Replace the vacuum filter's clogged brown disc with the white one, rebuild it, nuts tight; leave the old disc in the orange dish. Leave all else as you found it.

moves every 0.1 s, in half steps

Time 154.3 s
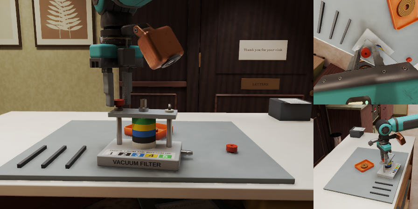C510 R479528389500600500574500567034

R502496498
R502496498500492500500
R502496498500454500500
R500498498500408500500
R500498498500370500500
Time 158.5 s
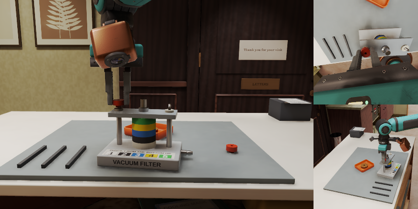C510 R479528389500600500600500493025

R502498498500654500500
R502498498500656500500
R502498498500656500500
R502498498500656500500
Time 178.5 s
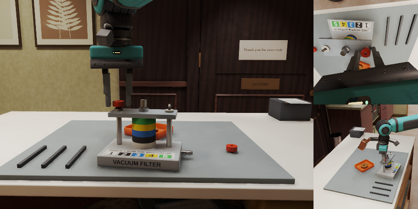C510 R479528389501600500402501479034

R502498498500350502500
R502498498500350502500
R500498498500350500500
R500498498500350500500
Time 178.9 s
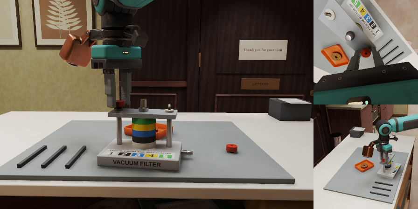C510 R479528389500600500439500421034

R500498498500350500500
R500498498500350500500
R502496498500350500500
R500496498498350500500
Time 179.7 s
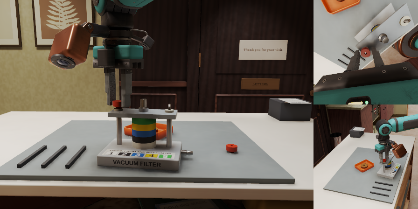C510 R479528389500600500586500449034

R500498498500358500500
R502498498500394500500
hold
R502498498500474498500
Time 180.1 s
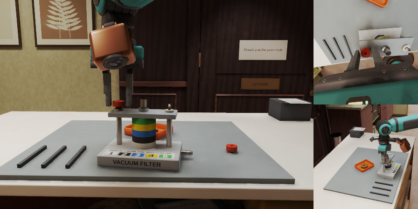C510 R479528389499600500600501502034

R500498498500492498466
hold
hold
hold
R500498498500508500500
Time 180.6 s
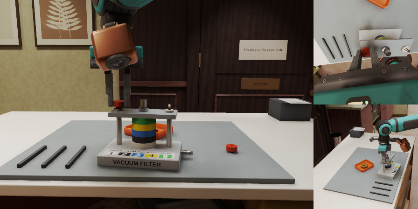C510 R479528389500600500600500504024

R500498498500546500500
R502498498500592500500
R502498498500628500500
R502498498500646500500
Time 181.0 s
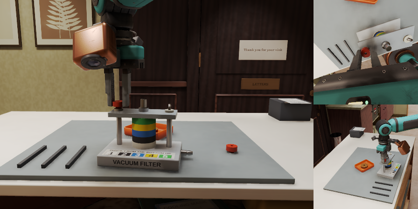C510 R479528389500600500595500468024

R502498498500652500500
R502498498500654500500
R502498498500656500500
R502498498500656500500
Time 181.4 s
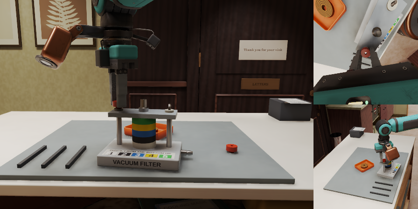C510 R479528389500600500543500410024

R502498498500656500500
R502498498500654500500
R502498498500654500500
R502498498502654500500
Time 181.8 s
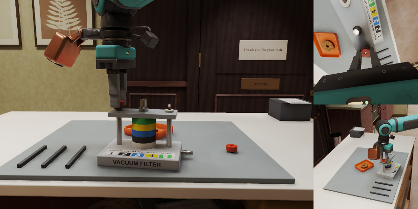C510 R479529389500600500472500404024

R502498498502656500500
R502498498500656500500
R502498498500656500500
R502498498500652500500
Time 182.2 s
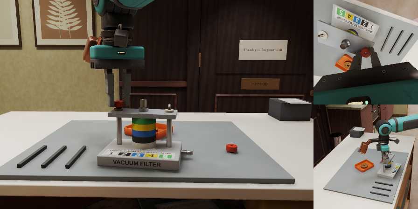C510 R479529389500600500410500455024

R502498498500638500500
R500498498500620500500
R500498498500596500500
R500498498500578500500
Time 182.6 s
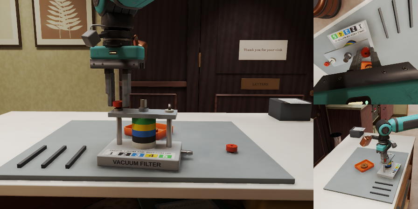C510 R479529389500600500405500532024

R500498498500562500500
R500498498500548500500
R500498498500532500500
hold
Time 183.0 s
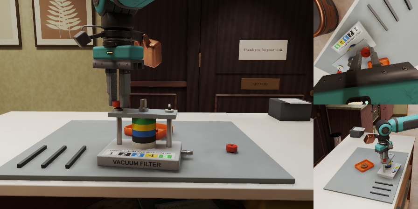C510 R479529389500600500417500556024

hold
hold
hold
R500498498500502500514
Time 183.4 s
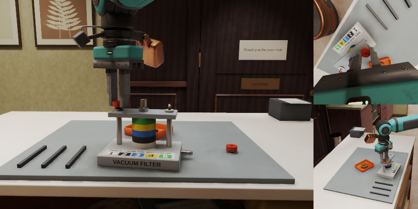C510 R479529389500600500420500560024

hold
hold
R502496498
hold
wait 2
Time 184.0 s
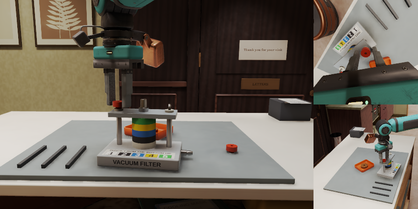C510 R479528389500600500420500560038

R500482498
R502464498500498500500
R515448499500490500500
R531442500500480500500
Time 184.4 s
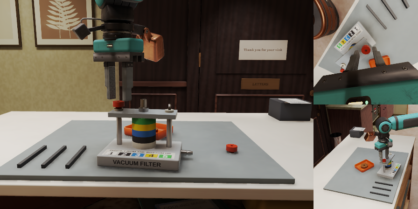C510 R480524389500600500419500559038

R563452503500468500500
R593466505500458500500
R617484508500452500500
R627500506500450500500
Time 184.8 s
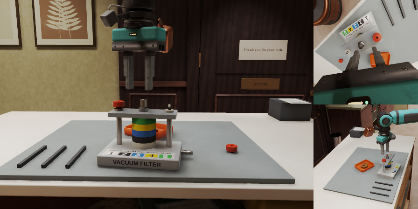C510 R491519390500600500410500543038

R631516507502448500500
R631528507502448498500
R631536507502448498500
R629540508500448498500
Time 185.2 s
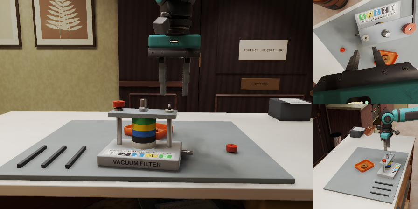C510 R513523392500600500401500513038

R625550508500448500500
R623554507500446500500
R617564506500446500500
R611570507500448498500
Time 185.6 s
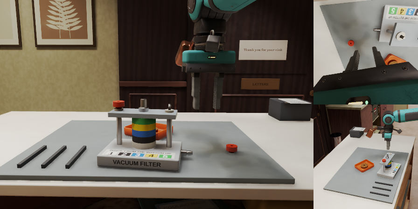C510 R532532393499600500401499485038

R599580504500450498500
R585586503500452498500
R561578500500458500500
R539564500500468500500
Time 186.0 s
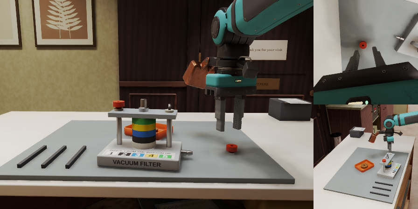C510 R544544394500600500407500463038

R516542499
hold
hold
hold
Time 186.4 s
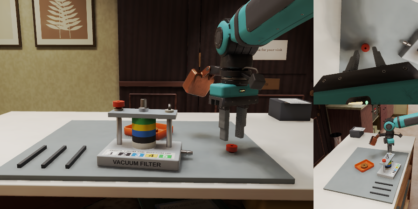C510 R546549394500600500410500456038

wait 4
R498496498
hold
hold
R501512496
R503528496
R503540496
R501540496
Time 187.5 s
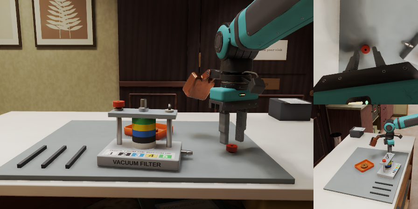C510 R546552394500600500410500456038

R501528496
R498514498502498500500
hold
R498500498500498500462
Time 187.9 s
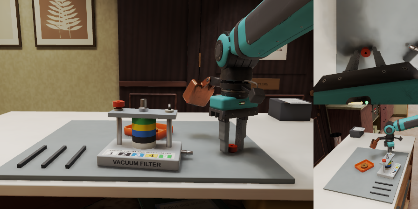C510 R546556394500600500411500455038

R500498498500500500500
hold
R500498498
hold
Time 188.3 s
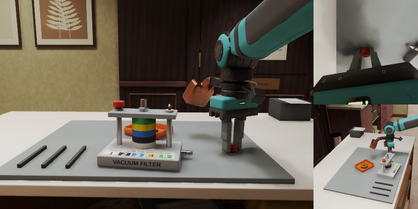C510 R546556394500600500411500455024

hold
R498486498500498500500
R498472498500494500500
R493452494500484500500
R485438493500474498500
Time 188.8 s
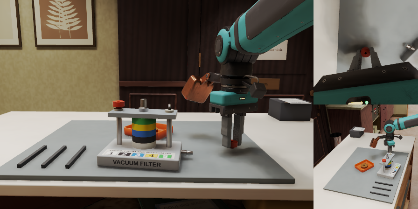C510 R546552394500600500413500451024

R471426490500462498500
R460420488500454500500
R448420485500450500500
R440420483500448502500
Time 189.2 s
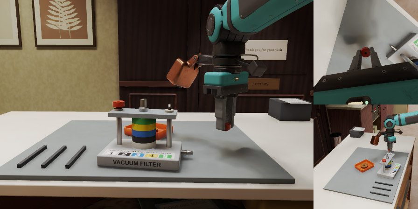C510 R541542392500600500424500435024

R434424482500448500500
R430428481500448500500
R426434481500448500500
R423438478500448502500
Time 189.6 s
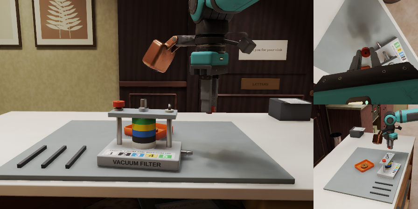C510 R529530390500600500448501415024

R421442477500448502500
R419446477500448502500
R417452477500450500500
R417462477500452500500
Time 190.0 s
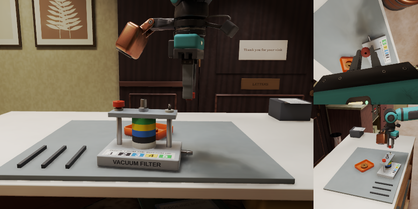C510 R518523387500600500470500405024

R426480481500458500500
R442496484500466500500
R464512488500476502500
R481518492
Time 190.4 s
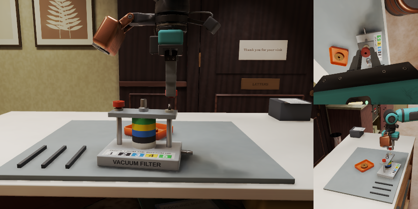C510 R508522385500600500490500400024

hold
R498508498500498500500
hold
hold
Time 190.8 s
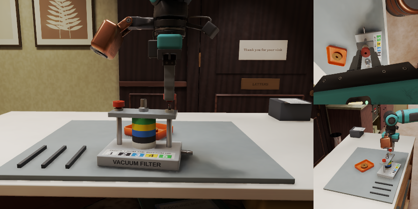C510 R507524384500600500493500400024

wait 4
R502498498
hold
hold
R502498498
R502502498
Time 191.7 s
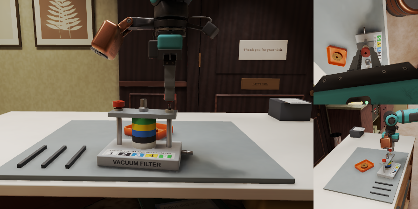C510 R508524384500600500493500400024

R500504498
R500508498
R500510498
R500510498
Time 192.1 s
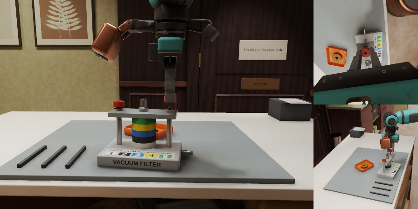C510 R508525384500600500493500400024

R500510498
R500510498
R500508498
hold
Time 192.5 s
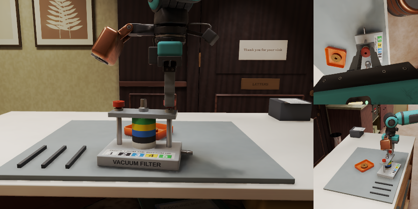C510 R507527384500600500493500400024

hold
hold
R500498498500544500500
R500498498500590500500
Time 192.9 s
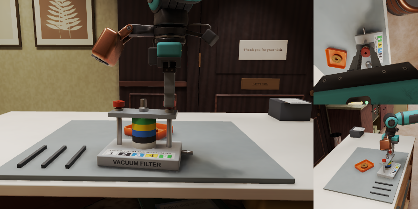C510 R508527384500600500485500401024

R500498498500630500500
R500498498500644500500
R500498498500648500500
R500498498500650500500
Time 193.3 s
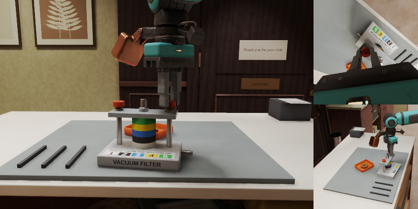C510 R508527385500600500421500438024

R500498498500652500500
R502498498500652500500
R502498498500652500500
R500498498500652500500
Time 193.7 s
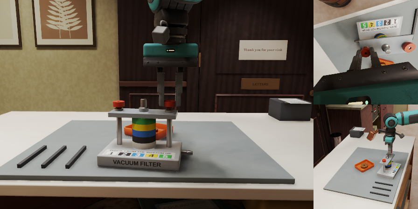C510 R508527385500600500401500514024

R500498498500652500500
R500498498500652500500
R500498498500652500500
R500498498500652500500
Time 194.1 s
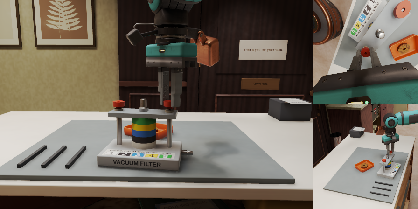C510 R508528385500600500442500581024

R500498498500652500500
R500498498500652500500
R500498498500652500500
R500498498500652500500
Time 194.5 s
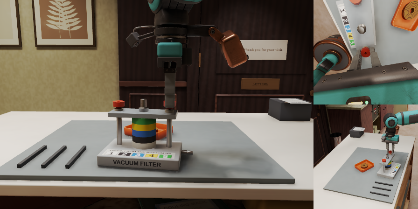C510 R508528384500600500519500598024

R500498498500652500500
R500498498500644500500
R500498498500608500500
hold
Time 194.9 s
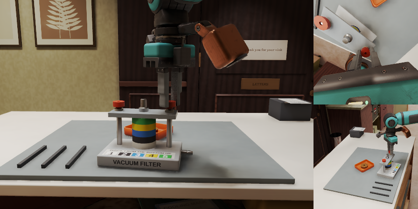C510 R508528384500600500575500566024

hold
R500498498500508500500
hold
hold
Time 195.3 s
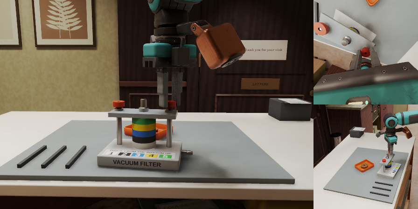C510 R508528384500600500582500557024

R500498498500502500510
hold
hold
hold
R500498498500494500500
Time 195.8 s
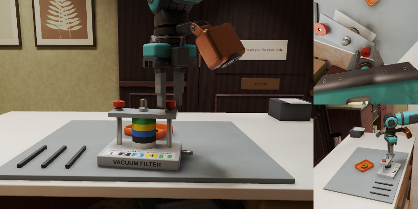C510 R508528384500600500583500556034

R500498498500454500500
R500498498500408500500
R500498498500370500500
R500498498500352500500
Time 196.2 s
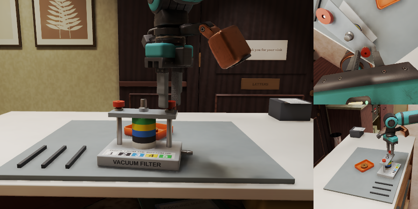C510 R508528384500600499558500581034

R500498498500346500500
R500498498502344500500
R500498498502344500500
R500496498502344500500
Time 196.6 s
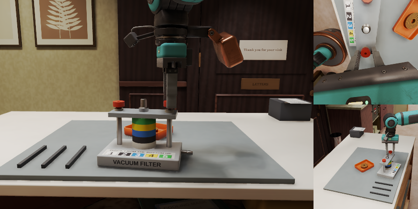C510 R508528385500600499480501598034

R500496498502344500500
R500496498500344500500
R500498498500344500500
R501498496500344500500
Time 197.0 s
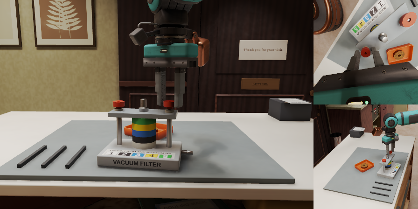C510 R508528385500600499414501551034

R500498498502342500500
R501498496502342500500
R500498498502342500500
R500498498500344500500
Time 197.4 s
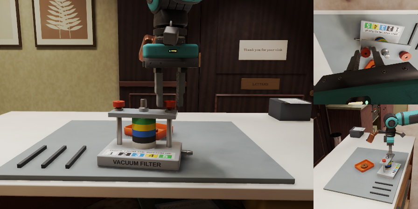C510 R508528384501600500404501471034

R500496498500344500500
R502496498500344502500
R502496498500344502500
R502498498498344500500
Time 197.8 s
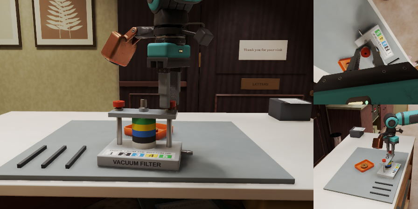C510 R508528384500600501448501414034

R500498498500344500500
R498498498500344500500
R500498498500344500500
R500498498498344500500
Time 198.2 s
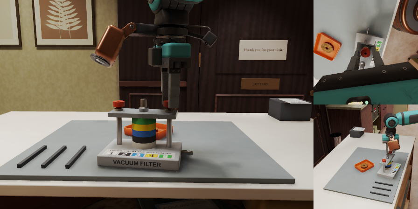C510 R508528384500600501538501407034

R500498498498344500500
R500498498498342500500
R500496498500342500500
R500496498500350500500
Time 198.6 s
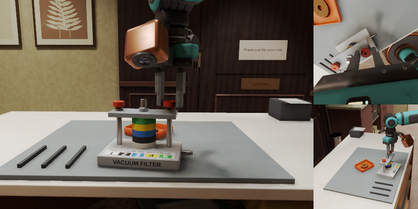C510 R508528384499600500594500466034

R500498498500390498500
R500498498500436498500
hold
R500498498500492500466
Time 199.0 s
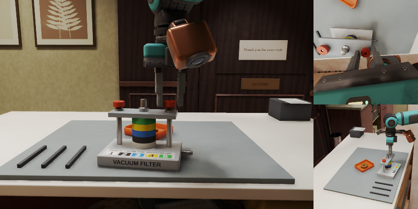C510 R508528384500600500599500513034

hold
hold
hold
R500498498500508500500
R500498498500546500500
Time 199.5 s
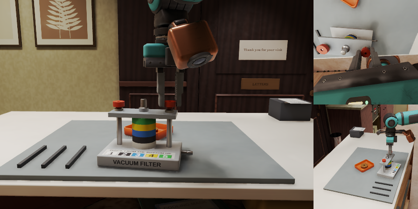C510 R508528384500600500599500514026

R500498498500592500500
R500498498500630500500
R500498498500648500500
R500498498500654500500
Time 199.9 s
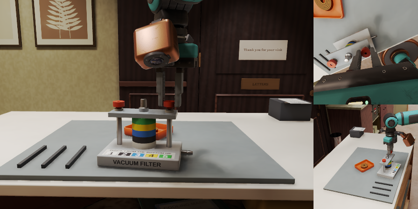C510 R508528384500600500592500460026

R500498498500656500500
R500498498500656500500
R500498498500656500500
R500498498500656500500
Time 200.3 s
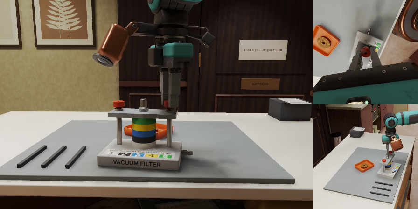C510 R508528384500600500532500405026

R502498498500656500500
R502498498500656500500
R502498498500658500500
R500498498500658500500
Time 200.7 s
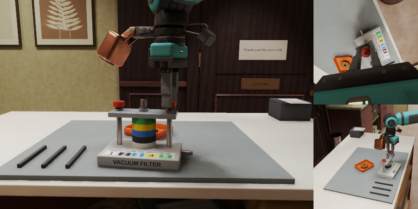C510 R508528385500600500452500412026

R500498498500658500500
R500498498500656500500
R500498498500656500500
R500498498500656500500
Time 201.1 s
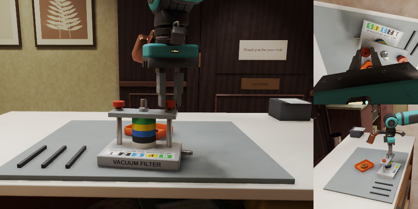C510 R508528385500600500406500467026

R500498498500656500500
R500498498500656500500
R500498498500656500500
R500498498500658500500
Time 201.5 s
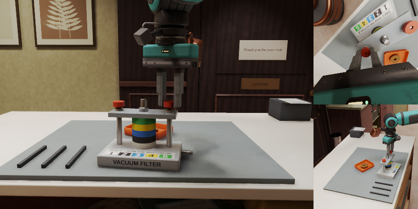C510 R508528385500600500417500556026

R500498498500658500500
R500498498500658500500
R500498498500656500500
R500498498500656500500
